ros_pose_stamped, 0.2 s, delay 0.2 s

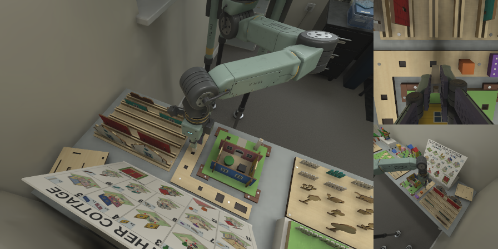R 740 45 87, -1 0 -100, -100 1 1, 11. Base. Camera 1011 146 621, -50 -24 -83, -43 90 -1
pose: {position: {x: 0.7397, y: 0.0447, z: 0.0870}, orientation: {x: 0.704, y: -0.710, z: -0.001, w: 0.004}}
gripper: {position: 0.0109}
base: {forward: 0.0000, left: 0.0000, turn_left: 0.000}

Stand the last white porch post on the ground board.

pose: {position: {x: 0.6734, y: 0.0970, z: 0.1038}, orientation: {x: 0.704, y: -0.710, z: -0.001, w: 0.005}}
gripper: {position: 0.0001}
base: {forward: 0.0000, left: 0.0001, turn_left: 0.000}
